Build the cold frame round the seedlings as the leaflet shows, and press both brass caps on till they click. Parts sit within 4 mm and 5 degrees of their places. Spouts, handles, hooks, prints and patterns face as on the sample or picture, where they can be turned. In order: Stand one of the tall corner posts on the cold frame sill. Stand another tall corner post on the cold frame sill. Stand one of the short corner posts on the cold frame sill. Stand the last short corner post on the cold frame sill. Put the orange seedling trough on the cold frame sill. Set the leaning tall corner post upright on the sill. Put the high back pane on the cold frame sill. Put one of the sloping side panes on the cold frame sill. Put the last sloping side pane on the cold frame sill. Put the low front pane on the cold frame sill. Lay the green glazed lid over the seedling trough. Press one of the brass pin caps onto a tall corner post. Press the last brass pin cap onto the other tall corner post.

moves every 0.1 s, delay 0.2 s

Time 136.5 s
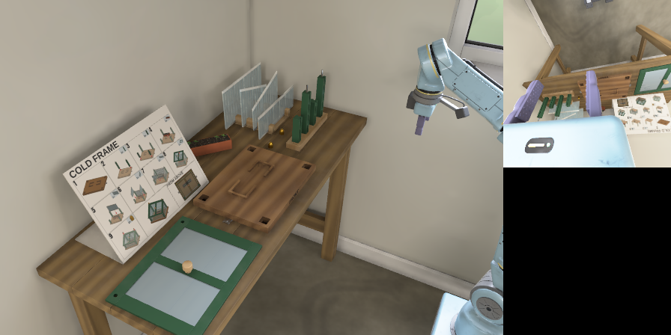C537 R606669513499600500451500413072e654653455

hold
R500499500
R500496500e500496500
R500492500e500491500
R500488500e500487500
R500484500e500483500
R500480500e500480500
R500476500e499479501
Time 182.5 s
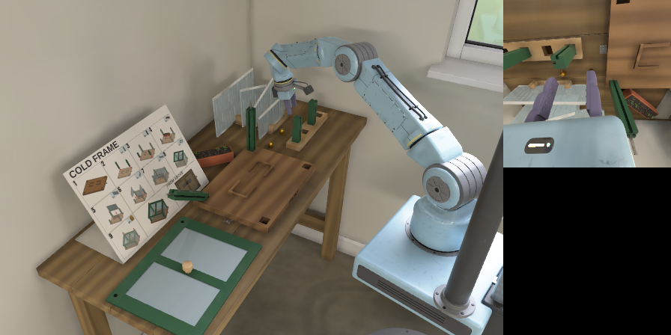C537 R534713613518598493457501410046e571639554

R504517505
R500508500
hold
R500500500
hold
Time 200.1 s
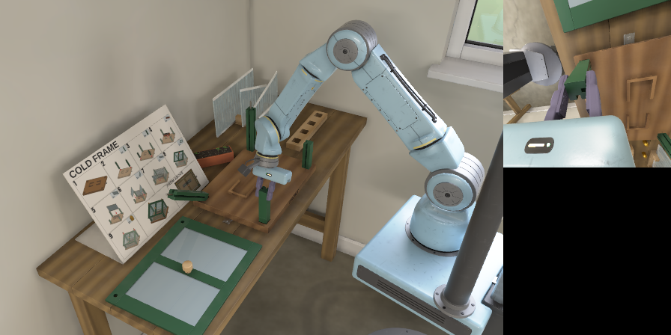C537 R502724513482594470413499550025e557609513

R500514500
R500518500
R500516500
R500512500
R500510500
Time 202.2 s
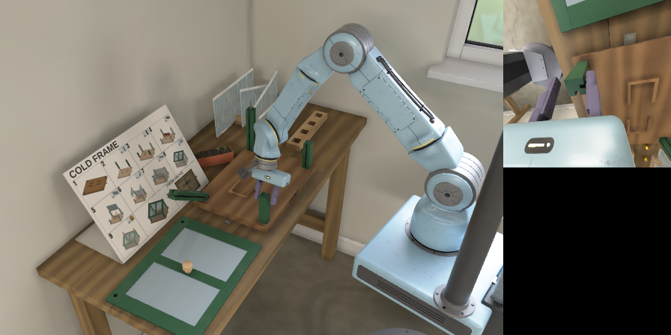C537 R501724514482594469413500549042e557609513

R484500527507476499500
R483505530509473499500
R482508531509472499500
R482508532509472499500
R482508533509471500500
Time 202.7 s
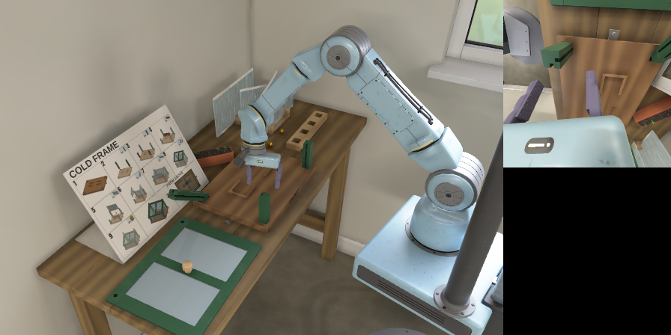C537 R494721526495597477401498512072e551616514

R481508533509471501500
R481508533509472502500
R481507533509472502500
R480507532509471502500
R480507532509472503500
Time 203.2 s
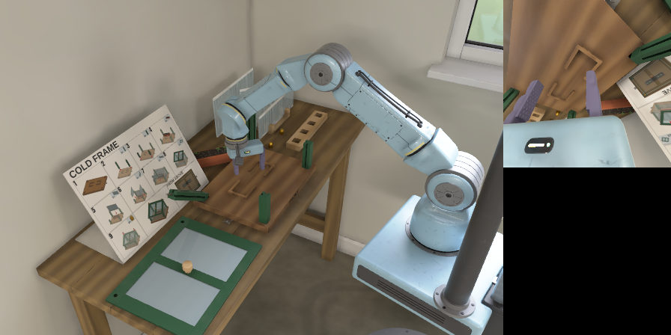C537 R486725543502600491407499464072e545626518

R479508533509472504500
R479508533509472505500
R479508532508471505500
R479507531508471505500
R479507532508472506500
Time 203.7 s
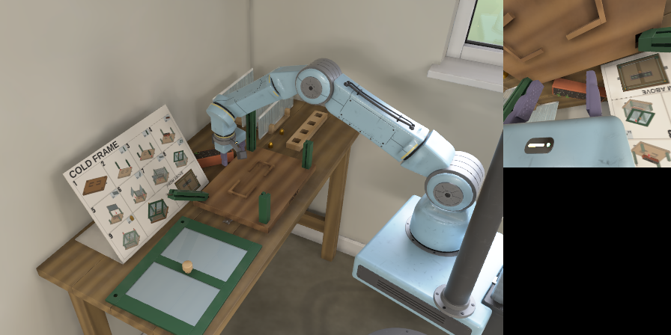C537 R475728560497600508438505421072e541638524

R479507531507472506500
R479507532507471507500
R479508530506472507500
R481513526505476506500
R484519521504481506500
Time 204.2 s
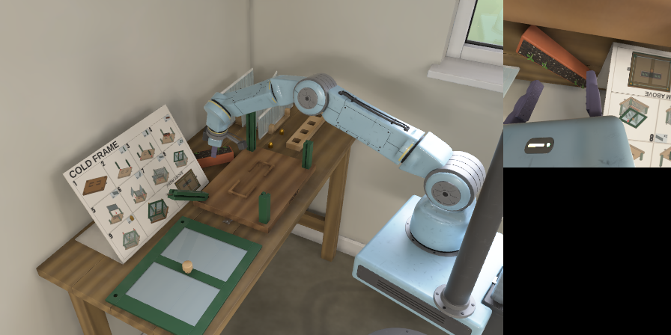C537 R464732577481597516487514402072e541653533

R491520512502489504500
R497517504500496502500
R499509500500499501500
R499504500
hold
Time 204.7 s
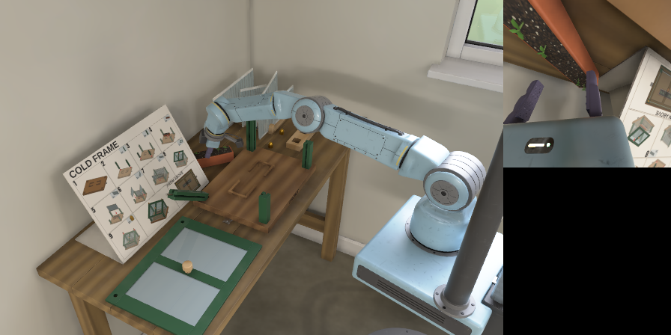C537 R458741587469594514514520403072e541670538

hold
R500503500
R500506500
R501512501500501500500
R501516501
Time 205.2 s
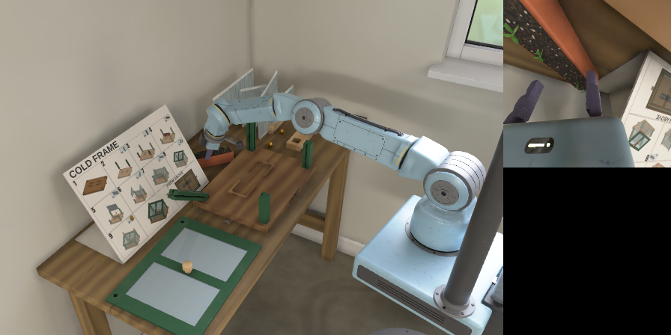C537 R458743587469594515514520403072e541672538

R501518501
R500516501501500500493
R499510503
R500507503
R500504503
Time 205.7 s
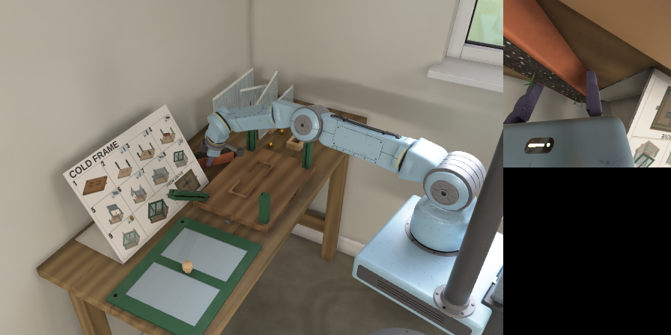C537 R458750587469594515513520403072e541678538

R500503502
R499501501500500500476
hold
hold
hold
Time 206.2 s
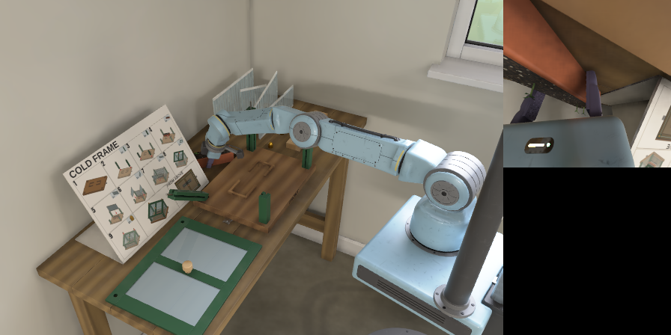C537 R458752589469594516513521403060e540682538

hold
hold
R500498499
R500490499
R500476501500501500490
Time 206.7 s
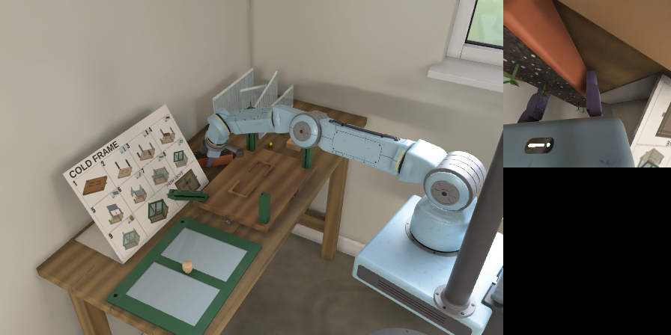C537 R458751589469594516514521403054e540681538

R501466501500502500495
R505463498499510501500
R510469494498519501500
R514477492498525501490
R515486491498527501500
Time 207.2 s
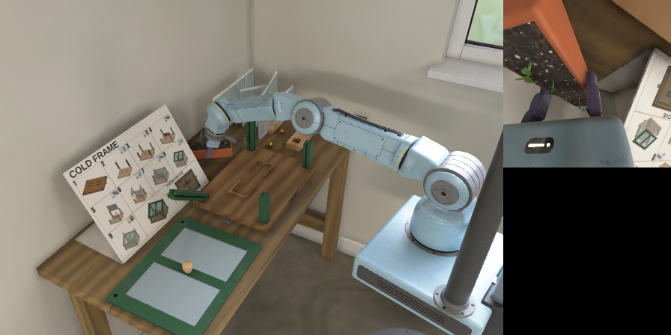C537 R459737588470594518503519402050e542663538

R515491491497529501500
R515492490497529501500e498477487
R515492491498529501500
R515492490498529501500
R515493490498529502500
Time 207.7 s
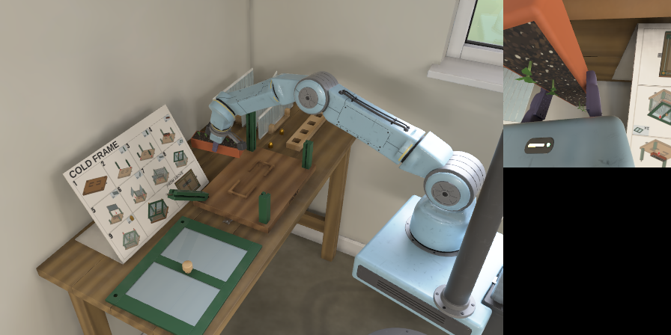C537 R466731583478594525458514410050e542649533

R515494490498528502500
R516494490498529502500
R516495490498529502500
R515496490498529502500
R515496490498529502500
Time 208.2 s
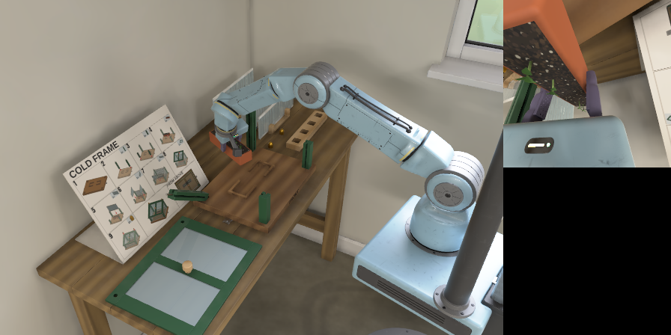C537 R475728578490595530417509445050e540640523

R515496490499529502500
R516497490499529502500
R515497489499528502500
R516497489499529502500
R516499490499529502500
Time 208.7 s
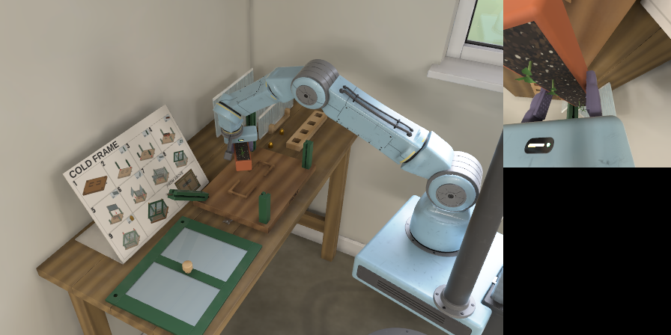C537 R484726572503596529400503501050e538634514

R514502490499527502500
R511515492499521502500
R508527494500514501500
R504528498500507500500
R501518499
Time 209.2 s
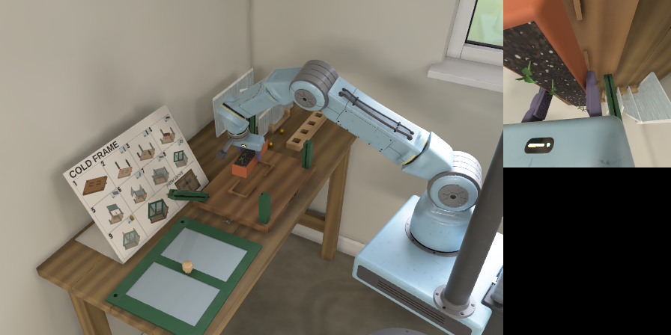C537 R490728567511597524410500544050e536634510

R500510500
R500506500500500500500
hold
hold
hold
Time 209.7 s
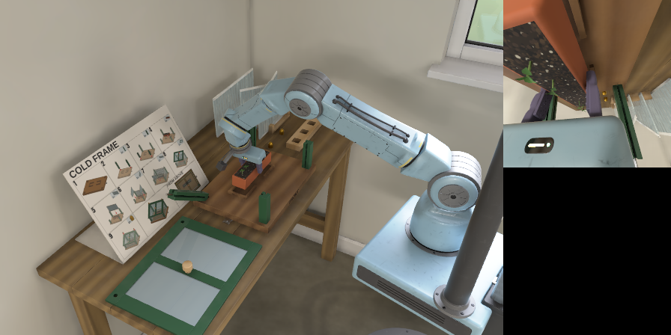C537 R491738567512597523413499550050e533639510

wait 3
R500502499500500499500
R500504498500500498500
R499507498500500497500
R499508498500500497500
R500508498
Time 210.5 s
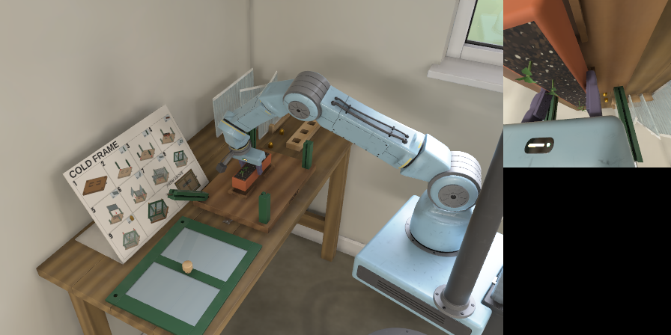C537 R491740566515596523413502550050e532642510

R500507499
R500506500
R500505500
R500503500
hold
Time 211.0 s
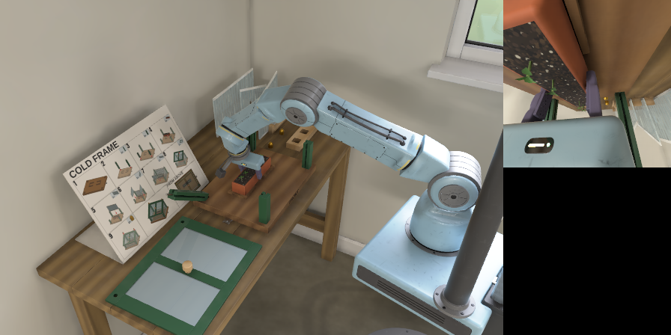C537 R491743566516596523413503550050e531644510

R500500500
hold
hold
R500501500500500500516
hold
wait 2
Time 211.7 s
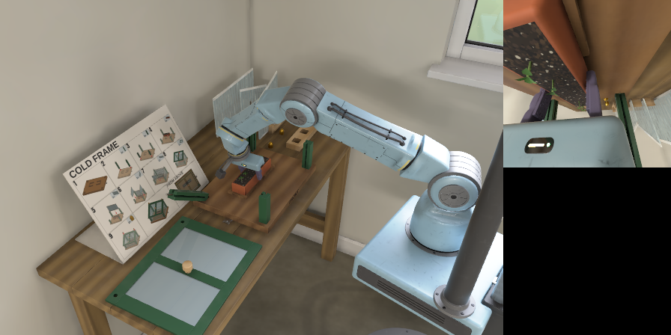C537 R491744566516596523413503550060e531645510

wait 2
R500497500
R498492501
R497483501
R498473502
R492468494498500501484
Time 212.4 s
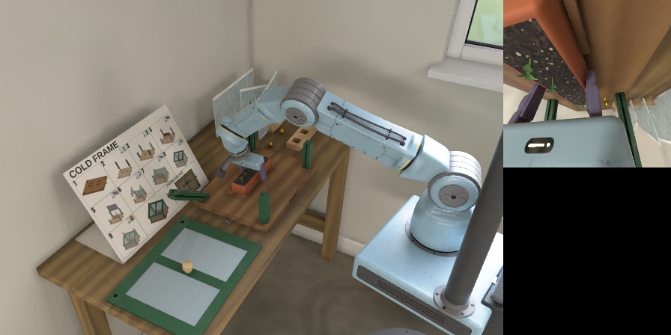C537 R491743566516596523413503550066e531645510

R481471481496500502500e505486496
R469475469494500504500
R462479461492501505500
R459482458491500506500
R457484456490500506500
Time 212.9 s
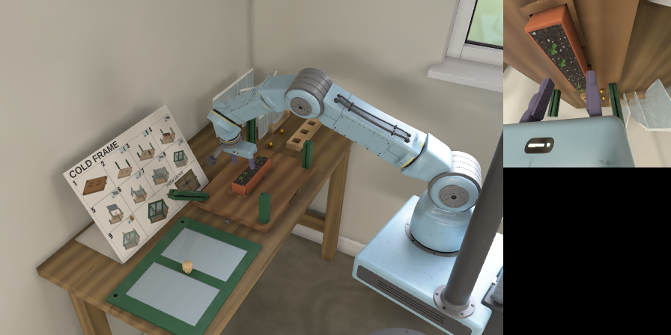C537 R483728559513598517413503549050e533637508

R458483456490500506500
R459483457491500506500
R458482456491500506500
R458483456491500506500
R463489462492500506500
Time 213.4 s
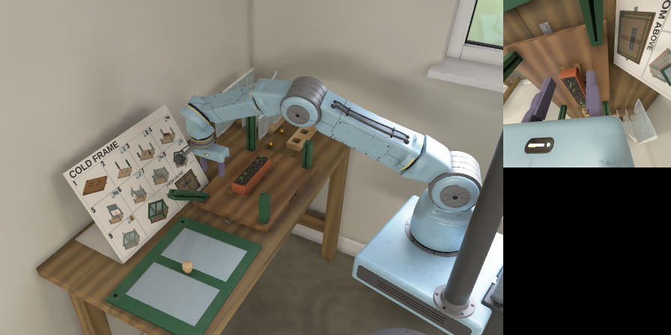C537 R458717533501600499413502549050e529644502

R468499468493500505500
R477509478495500503500
R488515491
R497511500
R500505501
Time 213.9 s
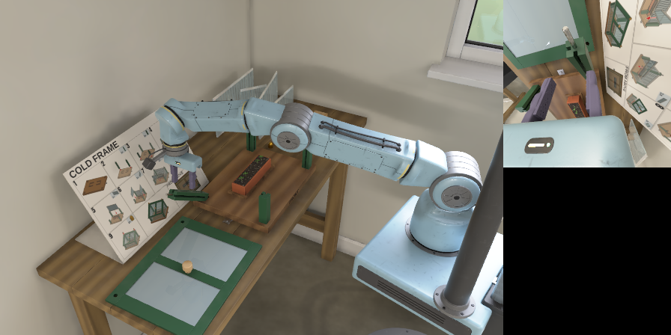C537 R442716516494599486413501549050e523661500

hold
hold
hold
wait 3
R500503500
R499506501
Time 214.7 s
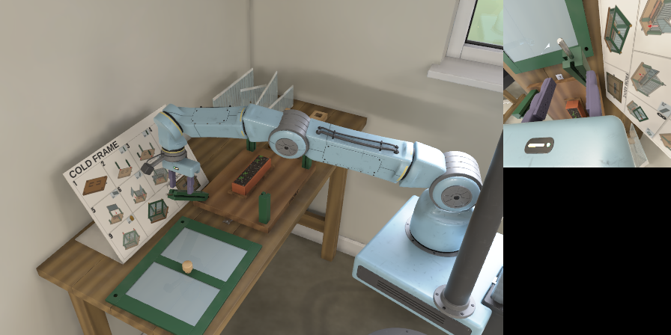C537 R441718516493599486413501549050e523661500

R499512501
R499516501
R499516500
R499515500
R500511500
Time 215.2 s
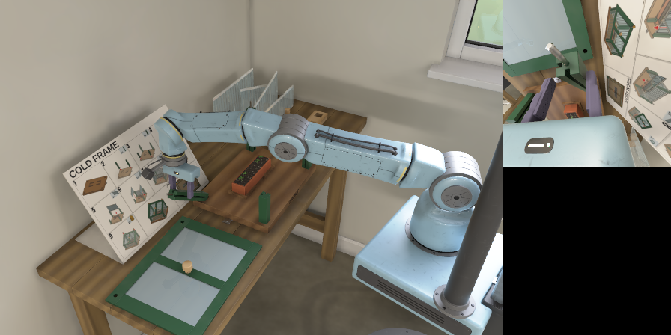C537 R441723517493599486413501549050e523665501

R501507499
R501504499
R501502500500500500460
R501501500500500500460
R500500500500500500460
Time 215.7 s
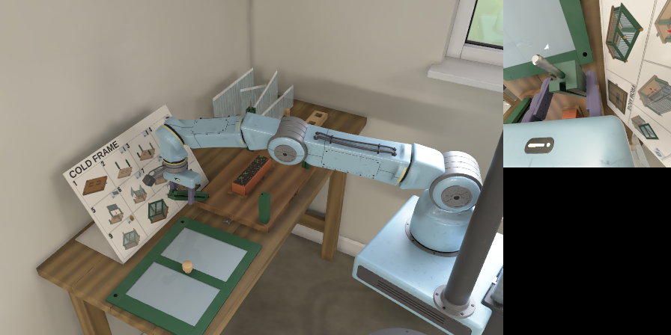C537 R441728516493599487413501549050e522666500

R499500499500500500460
R500500500500500500471
hold
hold
R500497500
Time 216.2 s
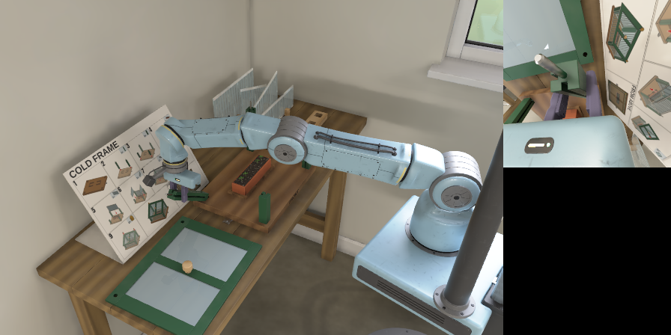C537 R441728516493599487413501549025e522666500

R500494500
R499487499
R500480498500500500500
R503477503496500502500
R507477510491500505500
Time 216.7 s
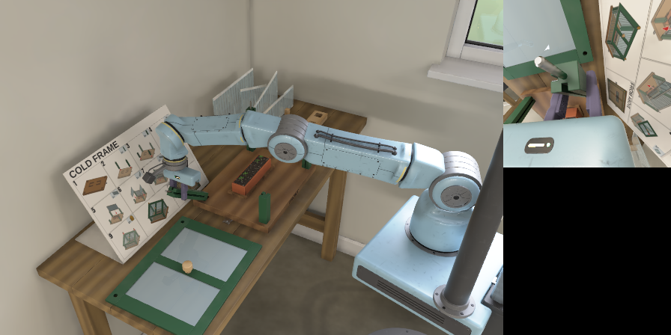C537 R441725517493599485413501550025e523665501

R510481518484500509500
R513482522478500513500
R515482525475500514500
R515481526474500514500
R514481526473500515500
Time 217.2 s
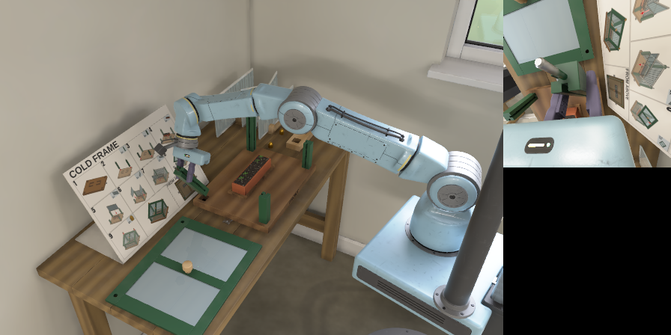C537 R446714524478589460413500550025e529651512

R514483525474500515500
R513490522478500512500
R510498518483500510500
R506507511489500506500
R502512504
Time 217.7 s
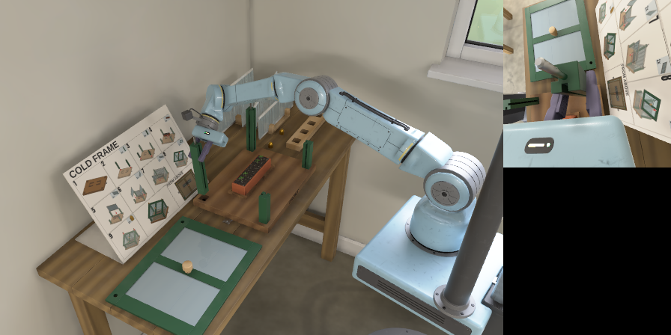C537 R453706537459555428413500550025e542653535

R500511499
R500507499
hold
hold
R500500500
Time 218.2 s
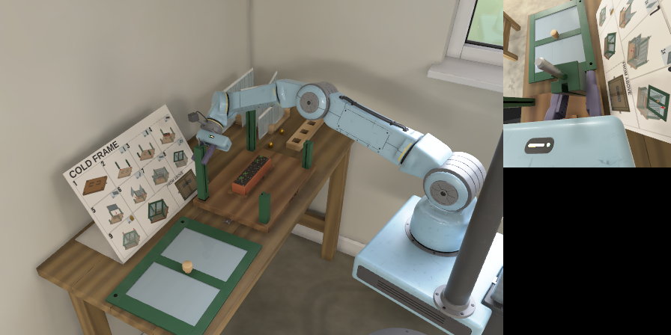C537 R454710539457549424413500550025e544660539

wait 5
R500500500501499500500
hold
R499501500502499500500
R499501500503500499500
R500502499502500499500
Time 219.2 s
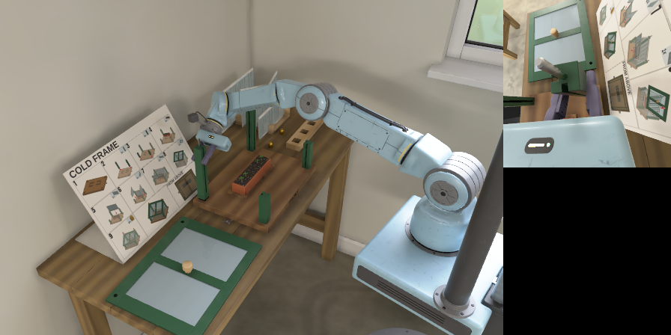C537 R454711539458550424413500549025e543660539

R501503500
R500505501
R500505500
R500504499
R500503500
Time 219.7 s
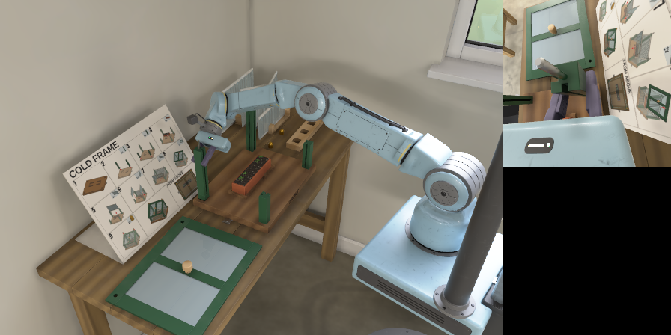C537 R454712539458552426413499549025e543660538

hold
R500503500
hold
R500502500
R500502500
R500504500
R500507500
R500512500
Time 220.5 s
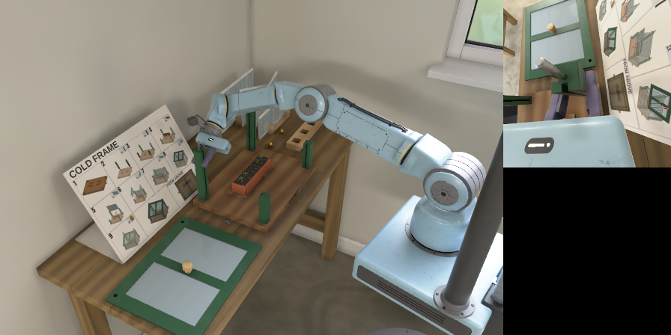C537 R454713539458552426413499549025e543661538

R500515500
R500515500
R499512500
R499505500
R499501500
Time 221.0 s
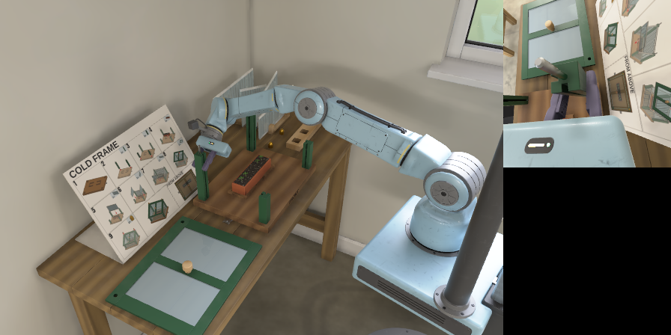C537 R454717539458552425413499549025e542664539

hold
hold
R500501500500499501517
hold
R500500500500500500500
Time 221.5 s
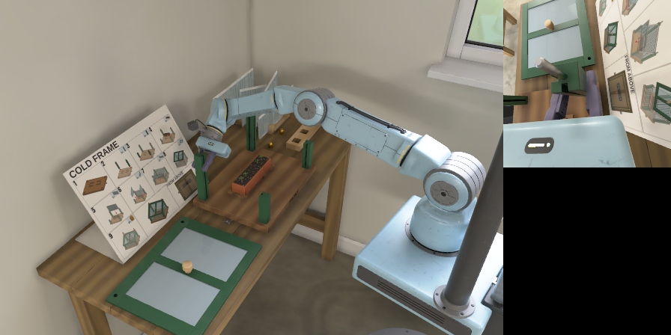C537 R454717539458552425413500549025e542664538

hold
R500498502
R501495507
R504488514
R508480521
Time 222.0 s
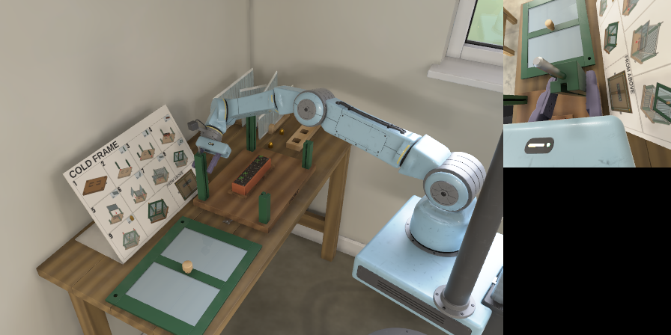C537 R454717540459552425412499548042e542665539

R512475523503497501500
R515476521507492503500
R515482516511486505504
R515489511515481506500
R514494507517478506500
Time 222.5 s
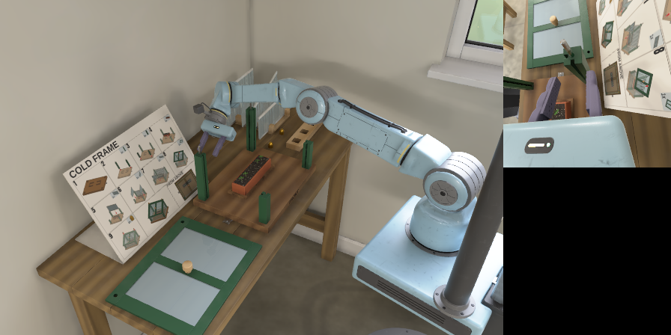C537 R459707549462555426410495543042e544664541

R515495506518477507500
R514497507518477507500
R514495509518477507500
R512496509518477507500
R513495508518478507500
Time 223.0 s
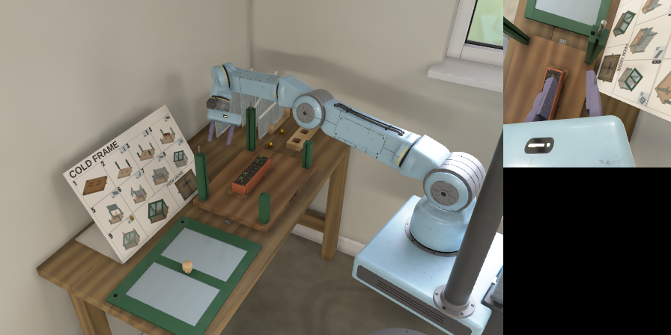C537 R468703555483575437403475496046e542664538

R514495508518478506500
R513494509517478506500
R512495510517478506500
R512494510518478507500
R512494510518478507500
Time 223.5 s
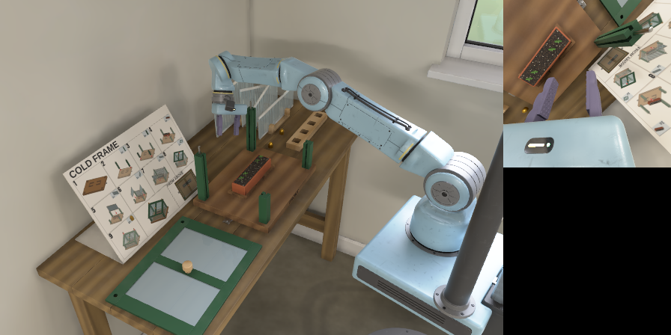C537 R475700560494591460418473449046e545643534

R511495511517477505500
R510495513517477504500
R509495513516477504500
R508496515516476503500
R507497516516475501500
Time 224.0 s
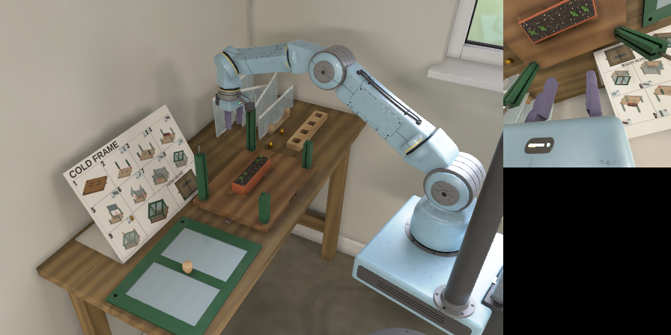C537 R481697566495599489451488414046e552627529

R505498517515476499500
R503498520514476496500
R501501523513476493500
R498503526513476490500
R496504528513477488500
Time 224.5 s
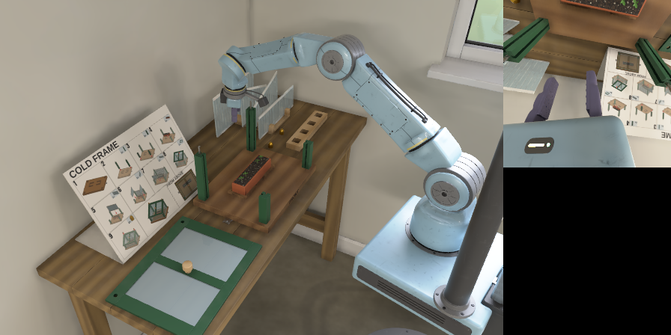C537 R484696574495599513490512401046e554623527

R493503530514478488500
R491504531515478489500
R490504532515477490500
R489504533516477491500
R488503533517478493500
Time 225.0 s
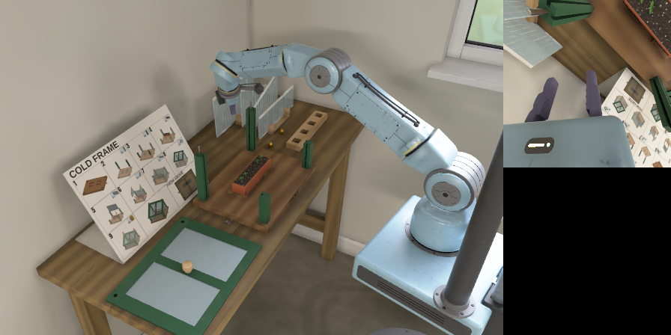C537 R481698590504593537537533413046e547633528

R486503533518478494500
R485502534518477494500
R484503534518477495500
R484503535518477497500
R484502534518478498500
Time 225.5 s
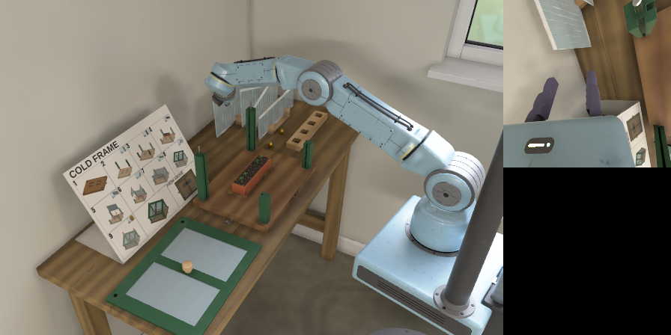C537 R474699607495576565573547450046e543642530

R483502533518478498500
R483507530517479498500
R485514527515482499500
R490518518510488500500
R495517508504494501500
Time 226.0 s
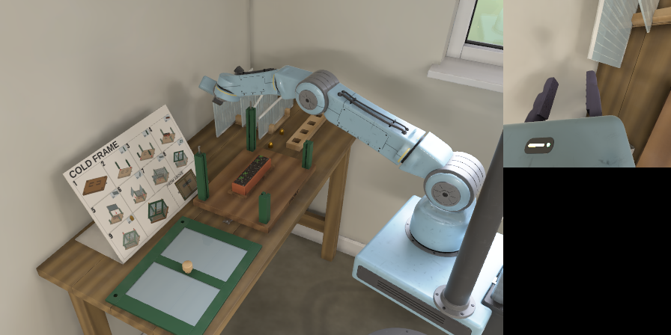C537 R465702626467551580587550504046e542656536

R499511502
R500506500
hold
R500500500
hold
